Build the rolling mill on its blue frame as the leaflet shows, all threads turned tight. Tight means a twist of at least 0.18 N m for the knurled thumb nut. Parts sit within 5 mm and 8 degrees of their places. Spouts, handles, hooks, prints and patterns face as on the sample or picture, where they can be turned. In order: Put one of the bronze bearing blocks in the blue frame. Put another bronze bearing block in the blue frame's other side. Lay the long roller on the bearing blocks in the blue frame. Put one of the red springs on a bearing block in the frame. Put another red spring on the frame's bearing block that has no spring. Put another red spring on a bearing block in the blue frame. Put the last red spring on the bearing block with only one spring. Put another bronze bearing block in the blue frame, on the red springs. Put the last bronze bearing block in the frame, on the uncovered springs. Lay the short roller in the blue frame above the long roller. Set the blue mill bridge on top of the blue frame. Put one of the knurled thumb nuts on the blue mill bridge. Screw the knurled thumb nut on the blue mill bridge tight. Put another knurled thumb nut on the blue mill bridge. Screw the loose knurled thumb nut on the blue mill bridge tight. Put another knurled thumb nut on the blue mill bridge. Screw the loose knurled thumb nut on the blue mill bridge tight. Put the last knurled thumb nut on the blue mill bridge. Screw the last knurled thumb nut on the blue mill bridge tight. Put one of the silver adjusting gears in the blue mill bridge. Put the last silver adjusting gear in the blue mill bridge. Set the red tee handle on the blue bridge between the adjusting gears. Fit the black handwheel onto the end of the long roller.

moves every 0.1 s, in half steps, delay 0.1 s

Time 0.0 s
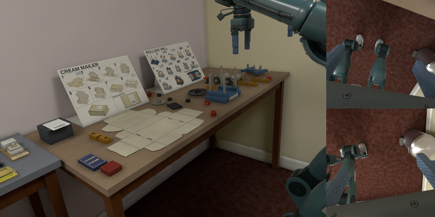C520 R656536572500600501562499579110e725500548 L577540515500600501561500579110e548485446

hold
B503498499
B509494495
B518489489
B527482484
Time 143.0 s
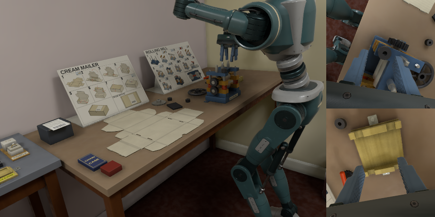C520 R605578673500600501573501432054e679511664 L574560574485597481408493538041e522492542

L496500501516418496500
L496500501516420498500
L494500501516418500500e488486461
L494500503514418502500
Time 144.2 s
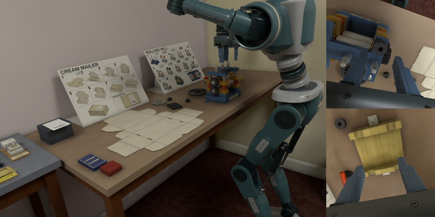C520 R605578673500600501573501432054e679511664 L571560575500600500438500422041e517487527

hold
L500512500
L498526500
L498542500
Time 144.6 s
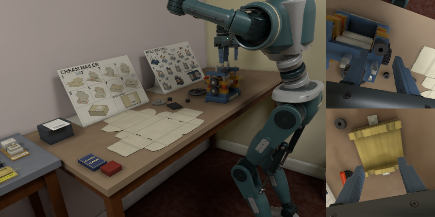C520 R605578673500600501573501432054e679511664 L571563575500600500438500422041e517489527

L500552500e498520516
L502546500e500516516
L500532500
hold
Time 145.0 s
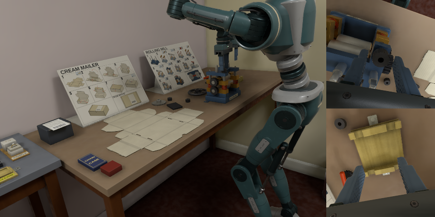C520 R605578673500600501573501432054e679511664 L571572575500600500438500422041e516492530

L500504500
hold
L500500500500500500460
hold
hold
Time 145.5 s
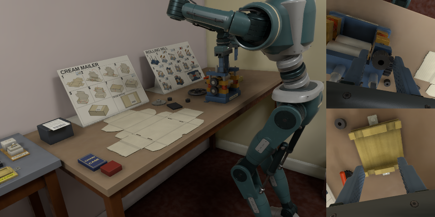C520 R605578673500600501573501432054e679511664 L571573575500600500438500422038e516493531

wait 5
L500502500
hold
hold
L500504502500548498500
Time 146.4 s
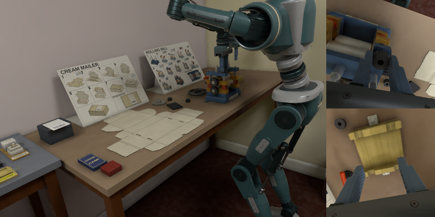C520 R605578673500600501573501432054e679511664 L571573575500600500438500422025e516493531

L500504502500596498500
L500504502500616498500e496514503
L500504502500618498500
L500504502500618498500
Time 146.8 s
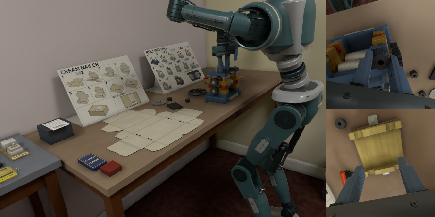C520 R605578673500600501573501432054e679511664 L571573575499600500403499476025e516495531

L500504502499618496500e496514499
L500504502499620496500
L500504502499620496500
L502504502499618496500
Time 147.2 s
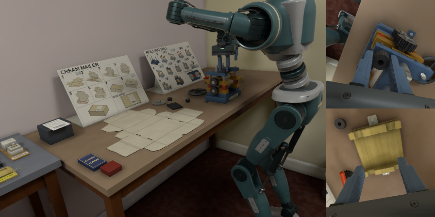C520 R605578673500600501573501432054e679511664 L571573575499600500419499558025e515497531

L502504502497618496500e496514501
L502504502497620496500
L502504502497620496500e496510499
L502504500497618496500
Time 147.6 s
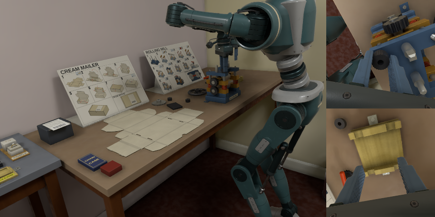C520 R605578673500600501573501432054e679511664 L571573575499600501491499600025e514499530

L502504500497618496500
L502504500495618497500e496512501
L502504500495618497500
L502504500495620497500
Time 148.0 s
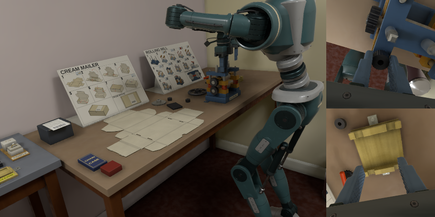C520 R605578673500600501573501432054e679511664 L571573575499600501569500572025e514501530

L502504500498620498500e498508502
L502504500498620498500
L502504500498618498500
L500504500498618498500e501510504
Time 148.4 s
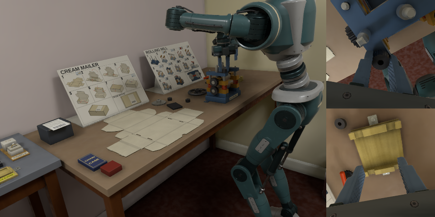C520 R605578673500600501573501432054e679511664 L571573575500600500600500494025e513503530

L500504500498610498500
L500504500498572498500
L500504500498528498500
hold
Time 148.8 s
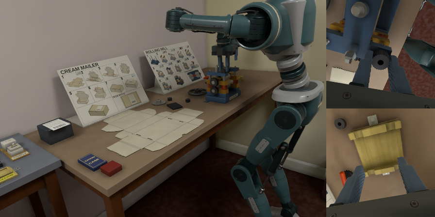C520 R605578673500600501573501432054e679511664 L571573575499600500577501436025e513504530

hold
L500504500498450500510
L500504500498400500508e500492500
L500502500498378500500
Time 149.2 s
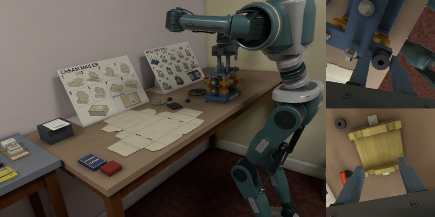C520 R605578673500600501573501432054e679511664 L571573575499600500590501456035e513504530

L502498500498378500500
L502498500500378500500e502492500
L500500500500378500500
L500500500498378500500
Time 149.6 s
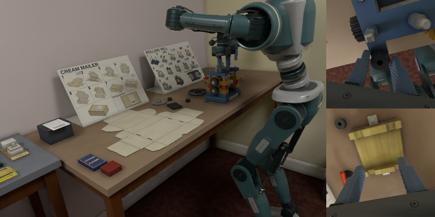C520 R605578673500600501573501432054e679512664 L571573575500600500591500542033e514503530

L500500500498378500500e502490500
L500500500498378502500
L500500500500378502500
L500500500500378502500e502488500
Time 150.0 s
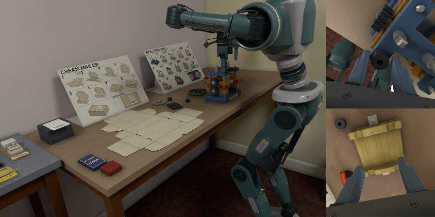C520 R605578673500600501573501432054e679512664 L571573575500600500513500599033e514501530

L500500500500378502500
L500500500498378500500
L500500500498376500500e502492500
L498500500500378502500
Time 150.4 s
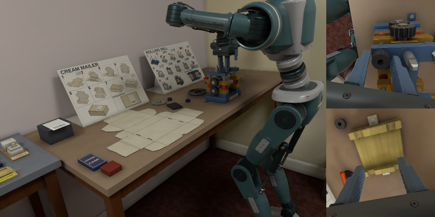C520 R605578673500600501573501432054e679511664 L571573575501600499431501572033e514499530

L500500500500378502500e504484499
L500500500498378502500
L500500500498378502500
L500500500500376502500
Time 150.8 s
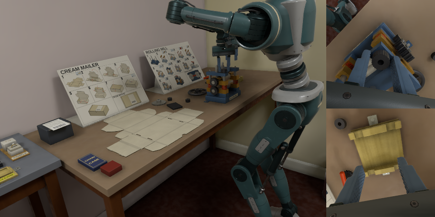C520 R605578673500600501573501432054e679511664 L571573575500600500400500503033e515496531

L500500500500376502500e504484499
L500500500498378500500
L500498500498378500500
L500498500500378502500e506482501
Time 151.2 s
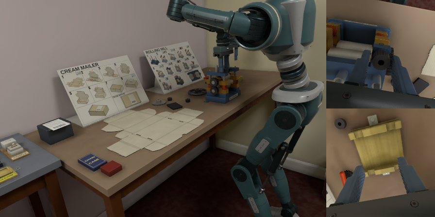C520 R605578673500600501573501432054e679512664 L571573575500600500435500424033e516494531

L500500500500392502467
L500500500500476500500
L500500500500568500500
L500500500500614498500e496512501
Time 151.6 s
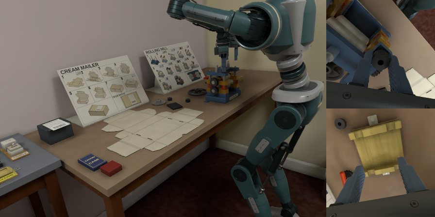C520 R605578673500600501573501432054e679511664 L571573575500600500463500407026e517492531

L500500500500624498500
L500500502502624498500
L500500502502622498500
L500500502501622496500e497510496
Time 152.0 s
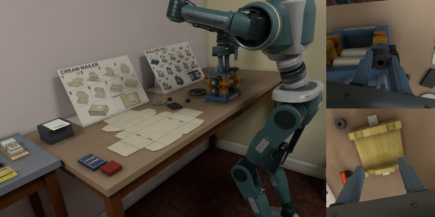C520 R605578673500600501573501432054e679511664 L571573575499600500404499472025e516495531

L500500502501622496500
L500500502499624496500
L500500502499622496500
L502500502499624494500e495514497
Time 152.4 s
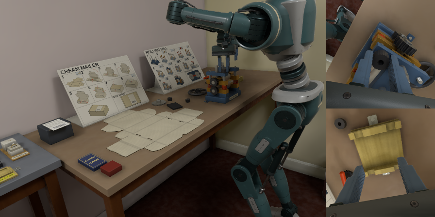C520 R605578673500600501573501432054e679512664 L571573575498600500412499548025e515497531

L502500502499622494500
L502500502497622494500
L502500500497622494500e498512498
L502500500497624496500
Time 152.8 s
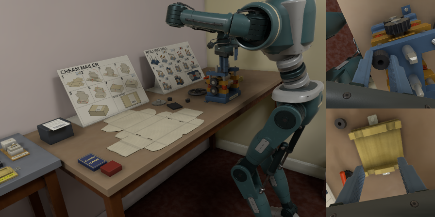C520 R605578673500600501573501432054e679511664 L571573575499600501494499600025e514500530

L502500500497624496500
L502500500497622496500e498508498
L502500500495622497500
L502500500496624499500
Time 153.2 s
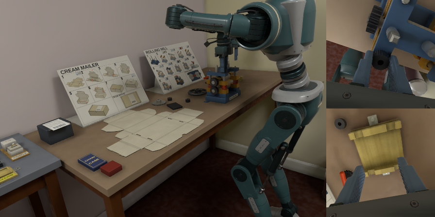C520 R605578673500600501573501432054e679512664 L571573575500600501575500567025e514502530

L502500500498622498500
L502500500498624498500e501506504
L500500500498624498500
L500500500498622498500
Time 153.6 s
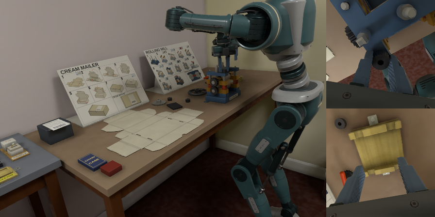C520 R605578673500600501573501432054e679511664 L571573575500600501598500483025e513504530

L500500500498614498500
L500500500498574498500e503500504
hold
hold
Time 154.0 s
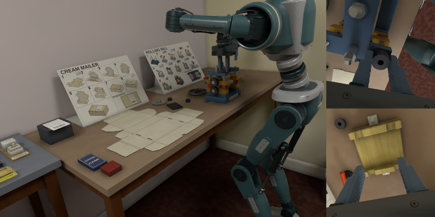C520 R605578673500600501573501432054e679511664 L571573575500600500575501434025e513505530

L500500500498500498500
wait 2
L500500500498450500510
L500500500498400500508
L500500500498378500500
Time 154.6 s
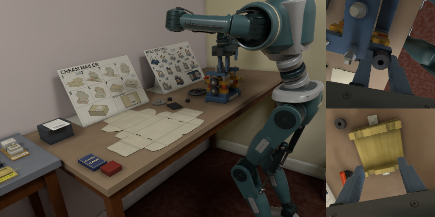C520 R605578673500600501573501432054e679511664 L571573575499600500589501454032e513504530

L500500500498378500500e502494502
L502500500498378500500
L500500500500376500500e504488499
L500500500500376500500
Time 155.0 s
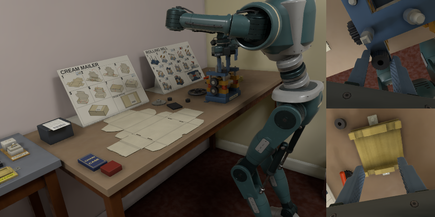C520 R605578673500600501573501432054e679511664 L571573575500600499595500530033e513503530

L500500500498378502500
L500500500498378502500
L500500500500376502500e502488500
L500500500500378500500
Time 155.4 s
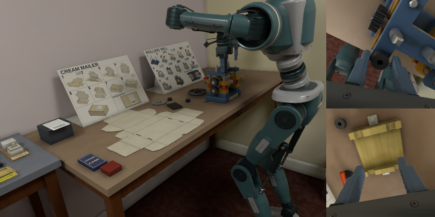C520 R605578673500600501573501432054e679511664 L571573575500600499536501593033e514502531

L500500500500378500500
L500500500498378502500e502486500
L500500500498378502500
L500500500500378502500
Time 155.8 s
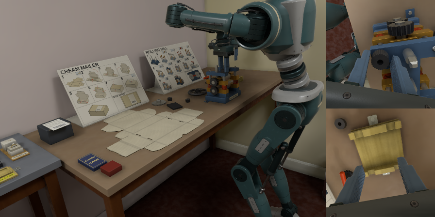C520 R605578673500600501573501432054e679512664 L571573575500600499440501580033e515498530

L500500500500378502500
L500500500498378502500e502486502
L500500500498378500500
L500500500500376502500
